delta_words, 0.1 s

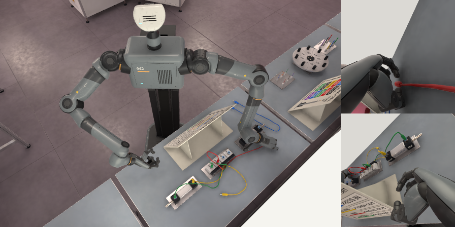R -126 1168 477, 67 27 69, 37 69 -63, 12, tips 17 27 108, 26 66 109, 6 44 75, -13 40 66. L 560 1309 599, 43 80 42, -84 19 51, 12, tips 17 -26 107, 26 -66 108, 6 -43 71, -13 -41 63. Base. Camera 1314, -3 84 54, 100 4 0

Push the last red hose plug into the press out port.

R right 0 tipaway 0 open 1t500500500i500500500m500500500r500500500 L right 3 down 3 near 3 cw 5 close 1t501499500i500501500m500500502r500500503
